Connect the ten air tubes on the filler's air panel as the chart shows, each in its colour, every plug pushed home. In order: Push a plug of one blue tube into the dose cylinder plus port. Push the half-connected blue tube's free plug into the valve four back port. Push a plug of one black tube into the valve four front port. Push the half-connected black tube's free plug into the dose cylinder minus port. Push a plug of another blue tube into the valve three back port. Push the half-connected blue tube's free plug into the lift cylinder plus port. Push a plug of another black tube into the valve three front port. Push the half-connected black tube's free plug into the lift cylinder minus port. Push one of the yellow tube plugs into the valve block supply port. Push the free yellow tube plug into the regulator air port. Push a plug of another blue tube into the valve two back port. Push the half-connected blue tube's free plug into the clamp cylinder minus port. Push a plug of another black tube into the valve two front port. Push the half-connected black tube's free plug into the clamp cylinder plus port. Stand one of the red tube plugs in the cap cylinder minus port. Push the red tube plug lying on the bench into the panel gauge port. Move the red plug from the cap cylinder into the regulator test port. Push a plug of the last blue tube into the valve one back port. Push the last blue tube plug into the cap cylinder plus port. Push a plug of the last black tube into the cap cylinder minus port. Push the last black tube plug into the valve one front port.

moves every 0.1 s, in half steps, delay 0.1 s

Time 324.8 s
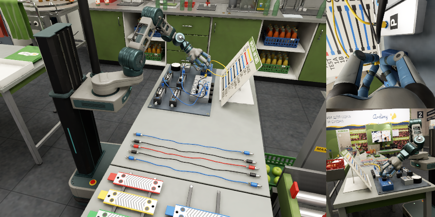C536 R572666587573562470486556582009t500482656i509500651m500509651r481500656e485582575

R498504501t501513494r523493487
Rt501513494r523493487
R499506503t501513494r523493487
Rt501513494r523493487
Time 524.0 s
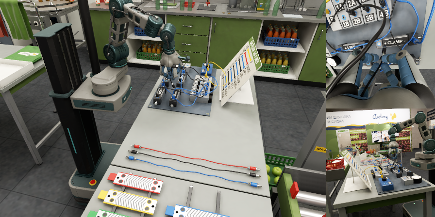C536 R512650530509598519407515466016t500481655i517500654m500516653r485500654e448564550

Rt500501500i499500500r501500500
Rt500503499i497500499m500497499r503500499
R504504498498500501500t500505498i493500497m500493497r507500497
R509508496496500502500i493500497
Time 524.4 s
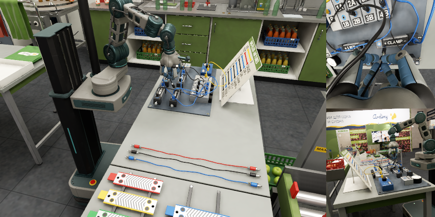C536 R512651530509598519407515466013t500483655i515500654m500515653r486500654e448564550

R512512497496500502500t500504499m500494498r506500498
R509512496496500502500i496500499m500494498r506500498
R507510497496500502500t500497504i506500505m500504504r491500504
Rt500497504i506500505m500503504r491500504
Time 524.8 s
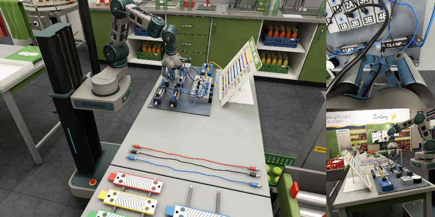C536 R514653529507598516407512466008t500486654i511500653m500513654r487500654e450565550

Rt500495503i507500504m500505503r496500503
Rt500502499i497500499m500496498r507500498
Rt500499500i502500501m500501501r501500501
Rt500504498i496500498m500495498r503500498
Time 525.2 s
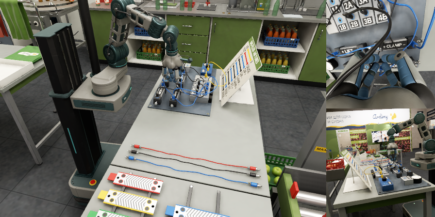C536 R514653529507598516407512466012t500484657i515500656m500515656r485500656e450565550

Rt500506497i492500496m500491496r506500496
Rt500509496i487500494m500487494r510500494
Ri490500495m500490495
R496500500
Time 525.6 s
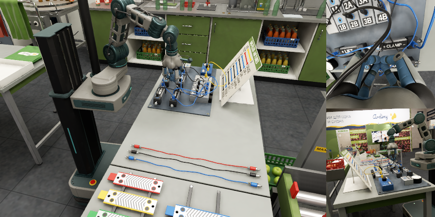C536 R514653529507598516407512466002t500489654i511500654m500510654r488500654e450565550

R486498504502500499500
R480498505t500504498i492500495
R478498505504500498500t500495503i505500503m500506503r496500504
R478502505t500497502i501500501m500501501r498500502
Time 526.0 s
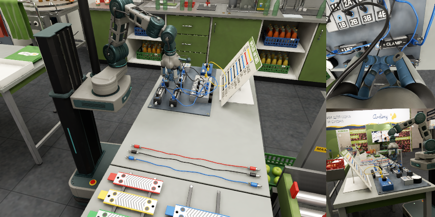C536 R511653530508598517407513466002t500489654i511500654m500510654r488500654e447564551

R480504505504500498500t500502499i495500497m500494497r504500498
R485504505t500498502i503500502m500503502r498500502
Rt500497501m500504502
hold
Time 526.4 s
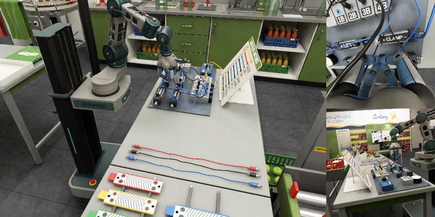C536 R507654531509598519407515466007t500486657i513500656m500512656r486500656e445563552

Rr499500501
hold
hold
R503504501502500499500
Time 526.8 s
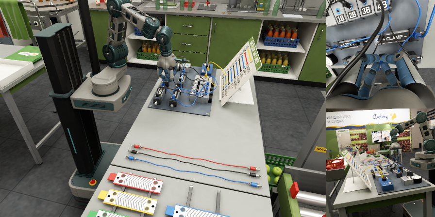C536 R507654531509598519407515466013t500484657i516500658m500515657r484500658e445563552

R505508502505500498500
R507508501505500498500
R510506502505500498500
R511506504505500498500
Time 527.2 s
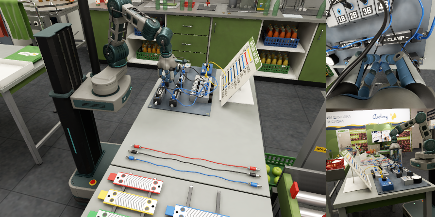C536 R508655531510597522407517467013t500484657i516500658m500515657r484500658e447564550

R511504504505500498500
R505502502
R502500499502500499500
R500500500
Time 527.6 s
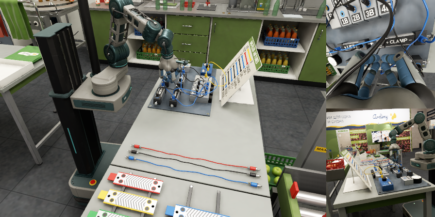C536 R510656532511596525407519467013t500484657i516500658m500515657r484500658e448564549

hold
hold
R497494503
R494490507
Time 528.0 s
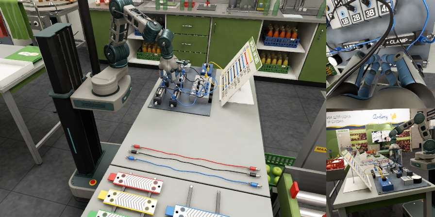C536 R510656532511596525407519467013t500484657i516500658m500515657r484500658e448564549

R492488510
R492490512
R495492513
R498494514
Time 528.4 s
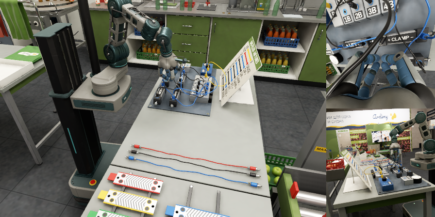C536 R509653534511596525407519467013t500484657i516500658m500515657r484500658e445563551

R498496516
R500498515
R502498510
hold
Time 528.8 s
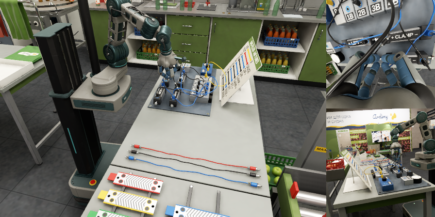C536 R508653537511596525407519467013t500484657i516500658m500515657r484500658e444563552

hold
hold
R504490498502500499500t500497500i503500500m500503500r497500500
R509482496504500498500t500490500i510500500m500511500r489500500
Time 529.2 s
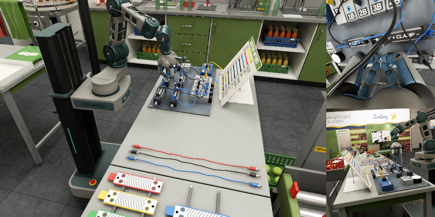C536 R509652538511596525407519467013t500484657i516500658m500515657r484500658e445563552

R515478493505500498500i510500500r490500500
R515480493505500498500
R515480493505500498500
R515480495505500498500
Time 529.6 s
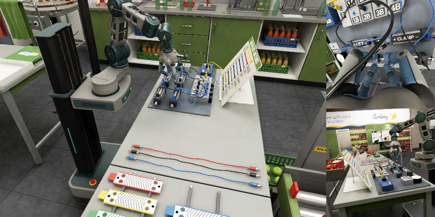C536 R512648537513595528408522468032t500474657i525500658m500525657r475500658e447563550

R517480494505500498500
R517480494
R515482495504500498500
R513486494504500498500
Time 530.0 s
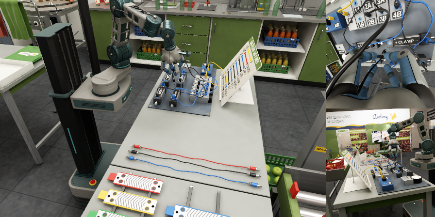C536 R516643536514594531408524469033t500474657i526500658m500526657r474500658e450563548

R507492497504500498500
hold
hold
hold
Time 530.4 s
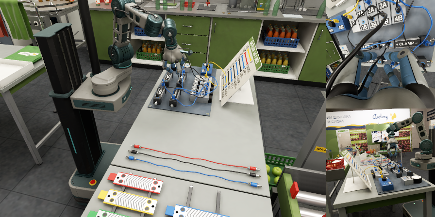C536 R516642535515593532408525469033t500474657i526500658m500526657r474500658e451563547

hold
hold
hold
hold
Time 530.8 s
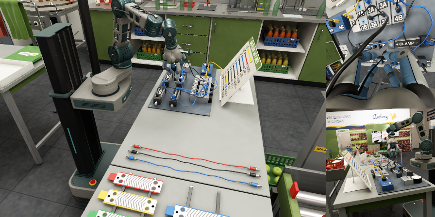C536 R516642535515593533408525469033t500474657i526500658m500526657r474500658e451563547

hold
hold
hold
hold
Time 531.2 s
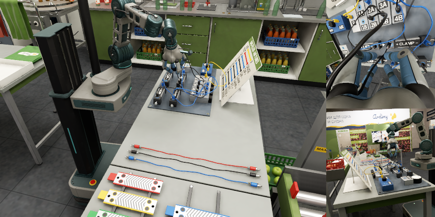C536 R516642535515593533408525469033t500474657i526500658m500526657r474500658e451563547

hold
hold
hold
hold
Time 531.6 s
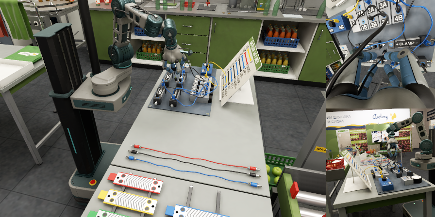C536 R516642535515593533408525469033t500474657i526500658m500526657r474500658e451563547

hold
hold
hold
hold
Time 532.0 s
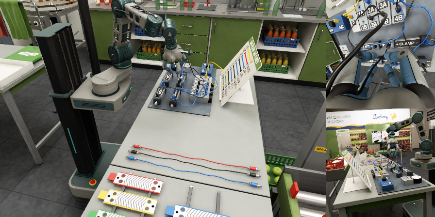C536 R516642535515593533408525469033t500474657i526500658m500526657r474500658e451563547

hold
hold
hold
hold
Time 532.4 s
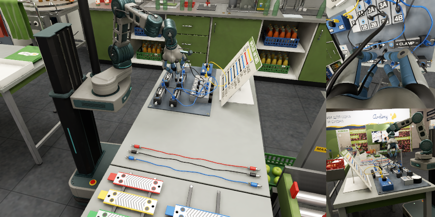C536 R516642535515593533408525469033t500474657i526500658m500526657r474500658e451563547

hold
hold
hold
hold
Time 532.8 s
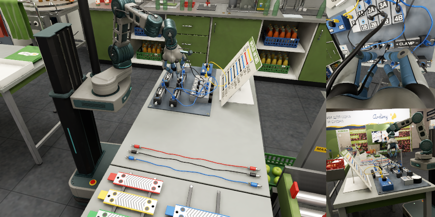C536 R516642535515593533408525469033t500474657i526500658m500526657r474500658e451563547

hold
hold
hold
hold
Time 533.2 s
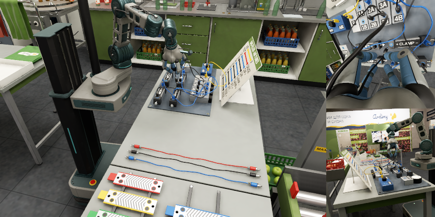C536 R516642535515593533408525469033t500474657i526500658m500526657r474500658e451563547

hold
hold
hold
hold
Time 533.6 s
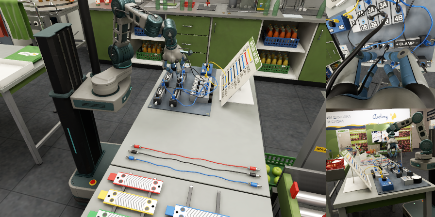C536 R516642535515593533408525469033t500474657i526500658m500526657r474500658e451563547

hold
hold
hold
hold
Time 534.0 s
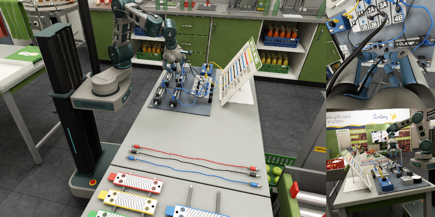C536 R516642535515593533408525469033t500474657i526500658m500526657r474500658e451563547

hold
hold
hold
hold
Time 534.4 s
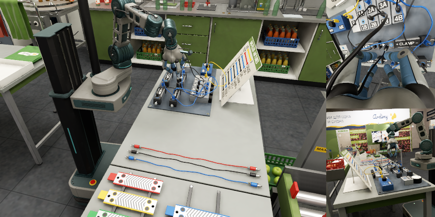C536 R516642535515593533408525469033t500474657i526500658m500526657r474500658e451563547

hold
hold
hold
hold
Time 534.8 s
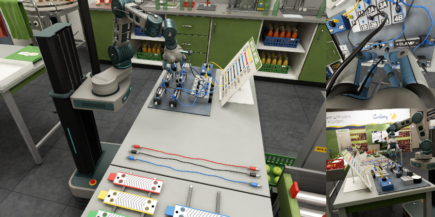C536 R516642535515593533408525469033t500474657i526500658m500526657r474500658e451563547

hold
R505498491
R508496483
R509496481
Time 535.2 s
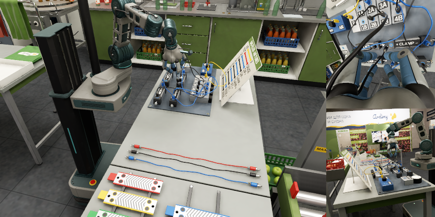C536 R517642534515593533408525469033t500474657i526500658m500526657r474500658e453563546

R509498481
R509498481
R509500481
R507500481
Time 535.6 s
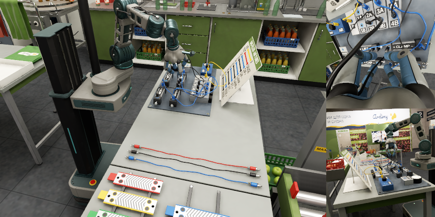C536 R519641530515593533408525469033t500474657i526500658m500526657r474500658e455564543

R506500484
R505500491
hold
R500500500
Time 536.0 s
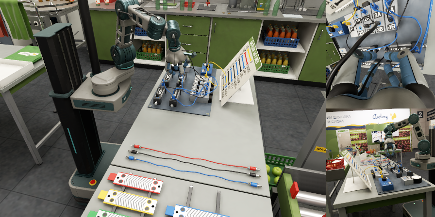C536 R520641527515593533408525469033t500474657i526500658m500526657r474500658e457564541

hold
hold
hold
hold
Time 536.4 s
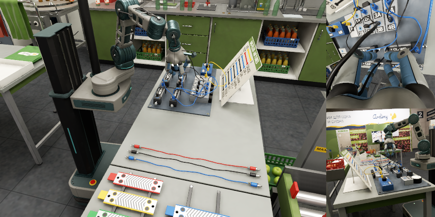C536 R520641527515593533408525469033t500474657i526500658m500526657r474500658e457564541

R499500503
R497500503
R496500506
R496500506
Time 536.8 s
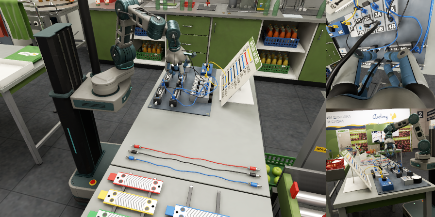C536 R520641528515593533408525469033t500474657i526500658m500526657r474500658e456564542

R496500506
R495500504
R497500503
R497500503
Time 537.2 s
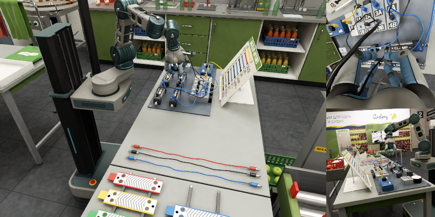C536 R519641529515593533408526469033t500474657i526500658m500526657r474500658e455564543

hold
hold
hold
hold
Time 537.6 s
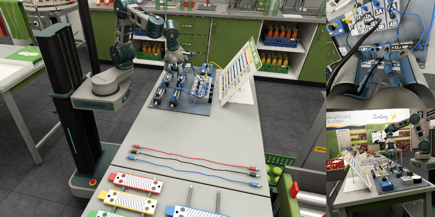C536 R519641530515593533408526469033t500474657i526500658m500526657r474500658e455564543

hold
hold
hold
hold
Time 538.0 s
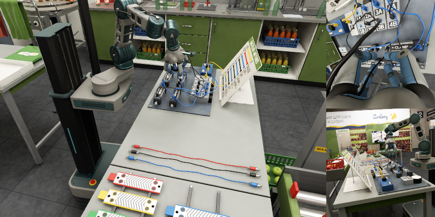C536 R519641530515593533408525469033t500474657i526500658m500526657r474500658e455564543

hold
hold
hold
hold
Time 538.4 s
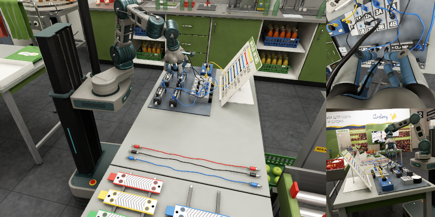C536 R519641530515593533408525469033t500474657i526500658m500526657r474500658e455564543

hold
hold
hold
R498498501
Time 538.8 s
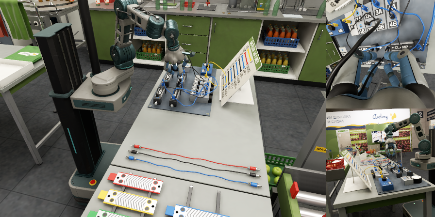C536 R519641530515593533408525469033t500474657i526500658m500526657r474500658e455564543

R496498502
R495500502
R495500502
R495500502
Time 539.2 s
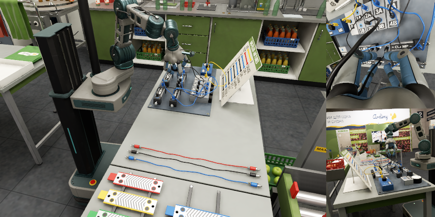C536 R518641530515593533408525469033t500474657i526500658m500526657r474500658e454564544

R495500502
R495500502
hold
R498500501
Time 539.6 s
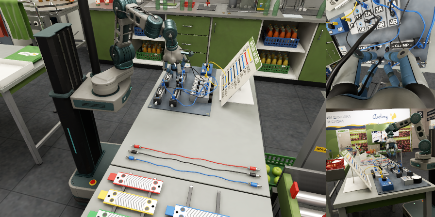C536 R517641531515593533408526469033t500474657i526500658m500526657r474500658e453563545

hold
hold
hold
hold
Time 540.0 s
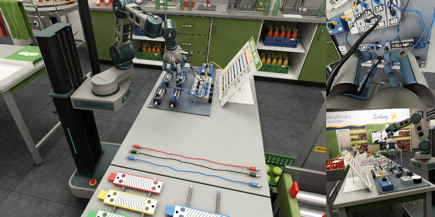C536 R517641531515593533408525469033t500474657i526500658m500526657r474500658e453563545

hold
hold
hold
hold
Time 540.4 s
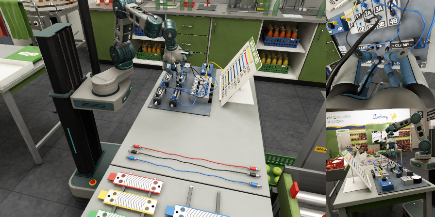C536 R517641531515593533408525469033t500474657i526500658m500526657r474500658e453563545

hold
hold
hold
hold
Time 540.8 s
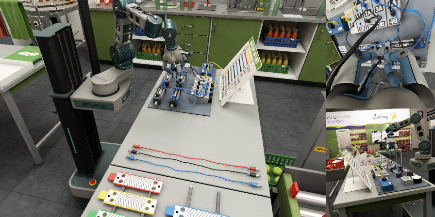C536 R517641531515593533408525469033t500474657i526500658m500526657r474500658e453563545

hold
hold
hold
hold
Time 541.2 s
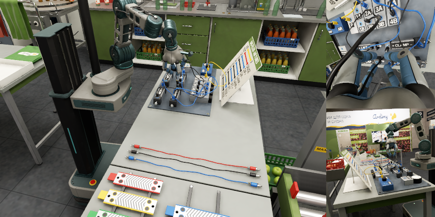C536 R517641531515593533408525469033t500474657i526500658m500526657r474500658e453563545

hold
hold
hold
hold
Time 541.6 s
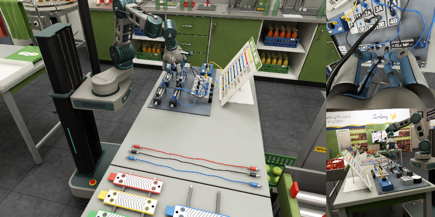C536 R517641531515593533408525469033t500474657i526500658m500526657r474500658e453563545

hold
hold
hold
hold
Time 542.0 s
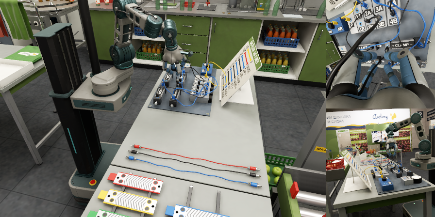C536 R517641531515593533408525469033t500474657i526500658m500526657r474500658e453563545

hold
hold
hold
hold
